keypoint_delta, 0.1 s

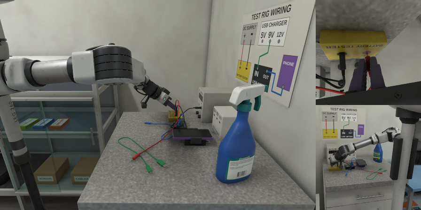R 80 321 866, 69 66 29, -40 1 92, 9. Base. Camera 373, 0 34 94, 100 0 0

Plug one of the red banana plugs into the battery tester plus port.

R502508501496502507502502491 B500500500
